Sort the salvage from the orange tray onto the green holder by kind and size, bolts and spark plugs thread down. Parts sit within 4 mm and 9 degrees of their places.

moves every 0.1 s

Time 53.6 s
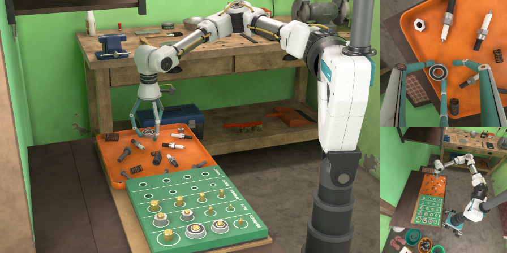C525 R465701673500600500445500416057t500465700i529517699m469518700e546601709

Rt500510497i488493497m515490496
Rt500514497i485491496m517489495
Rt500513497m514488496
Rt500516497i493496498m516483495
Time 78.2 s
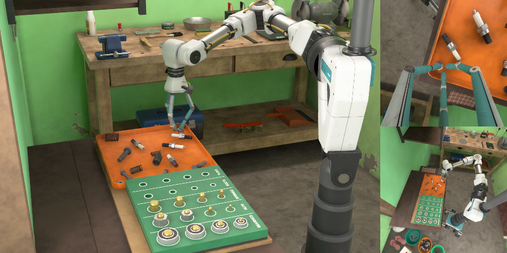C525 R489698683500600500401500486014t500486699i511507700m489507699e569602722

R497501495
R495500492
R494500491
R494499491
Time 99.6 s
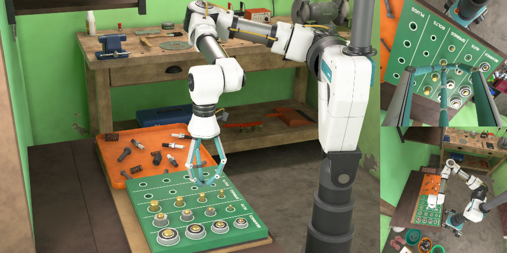C525 R512681554499600500528500404011t500489699i511507699m489506699e511589643

R554518467
R542521474
R526516484
hold
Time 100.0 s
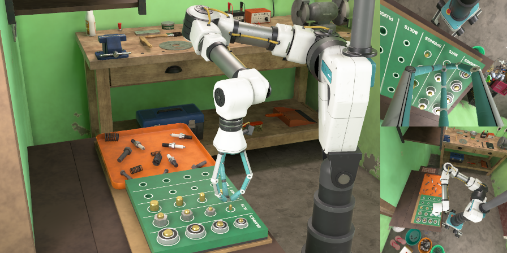C525 R527687545499600499528500404011t500489699i511507699m489506699e510591632

hold
hold
hold
hold
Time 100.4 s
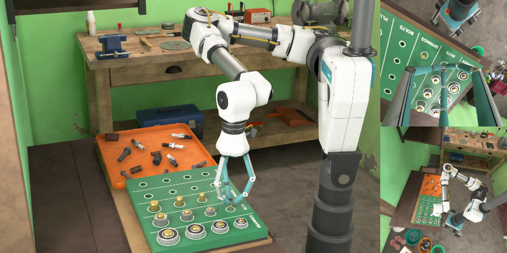C525 R528688544499600499528499404011t500489699i511507699m489506699e510592631

R501502499
R501504499
R501507498
R501508498
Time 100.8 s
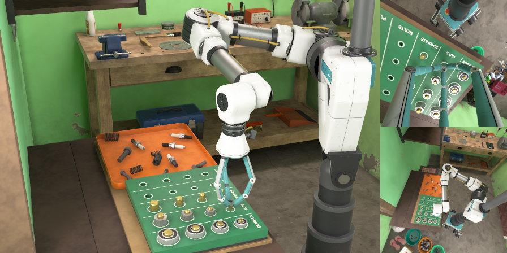C525 R528690544499600499528499404011t500489699i511507699m489506699e510592631

R501510498
R501512499t500509497i487492495m512493496
Rt500503499i495497499m504498499
Rt500499500i501500500m499500500
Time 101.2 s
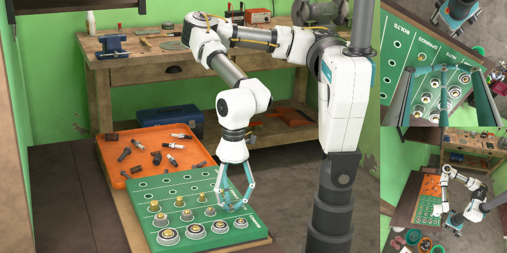C525 R528693544499600499528499404013t500488699i512507700m489507699e509595630

R501501499t500499500i501501500m499500500
Rt500498500i501501500m499501500
Rt500498500i502501500m498501500
Rt500495500i504502500m496502500
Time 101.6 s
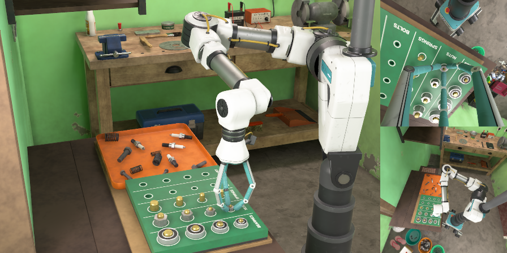C525 R528693544499600499528499404018t500485699i513508699m487508699e509595630

Rt500495500i505503500
Ri505503500
Ri504502500
Ri503502500
Rt500499500
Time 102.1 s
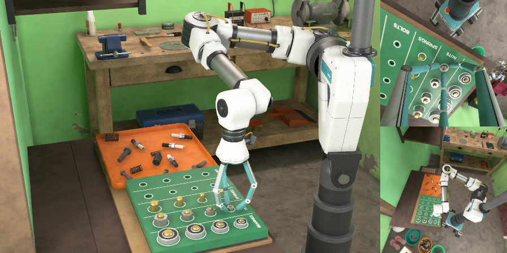C525 R528693544499600499528499404027t500481699i519511699m484509699e509595630

Rm499500500
Ri499499500
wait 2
R501490499i499499500
R501481500t500503499i496498499m505497498
R497478504500504500500t500508498i490494497m512494496
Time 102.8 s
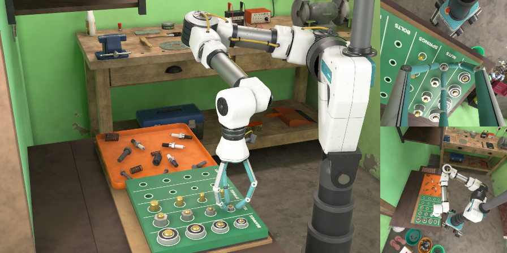C525 R528691544499600499528499404025t500481699i517510699m484509699e509594631

R493482510501509500500t500500501i500500501m501500500
R485486520501515500500m495503502
R478487529502521500500t500494502i506504502m491505503e504487532
R472489538502524500500t500492500i507504500m491505501
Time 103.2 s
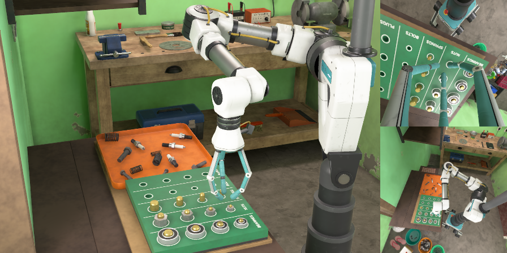C525 R524686549499600500516500401025t500481700i517510699m484509699e510590637

R468490543502526500500t500493500
R466493546502526500500
R465495547502526500500
R464497548502526500500
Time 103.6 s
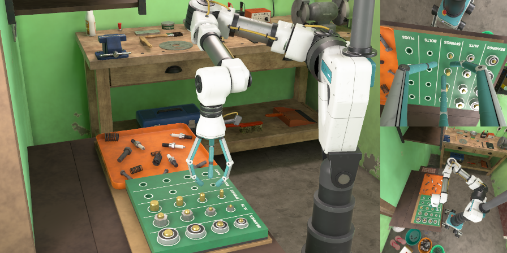C525 R513683564500600502487502401039t500474700i522513699m478513699e512588651

R464498548502526500500e512498543
R464500549502526501500e513498541
R464500549502526501500e514498539
R464502549502526501500
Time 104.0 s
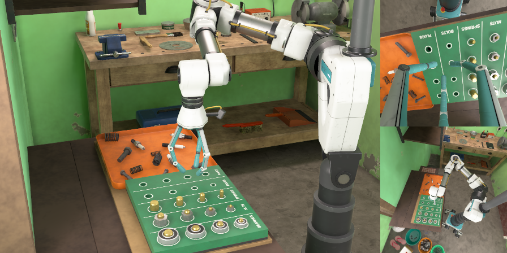C525 R501683580500600503459503409039t500474700i522513699m478513699e516587665

R464503549502526501500
R463505549502526501500
R464506549503526501500
R465507548503526502500
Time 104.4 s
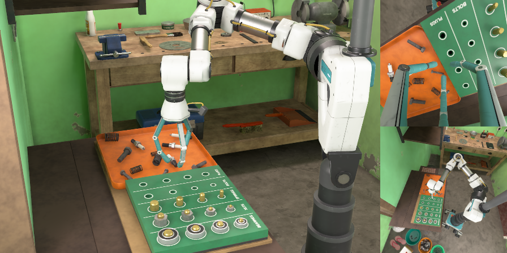C525 R489685596501600505435504424039t500474700i522513699m478513699e521589675

R466508546503526502500e510506521
R467510544502526502500e509505518
R469511541502525502500
R475512533502522502500
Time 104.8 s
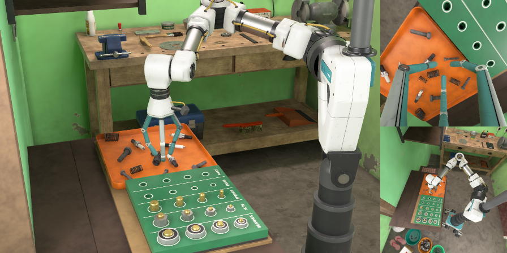C525 R478688611501600507416505446039t500474700i522513699m478513699e523591681

R481512525502519502500
R489508515
R495503507501507501500
hold
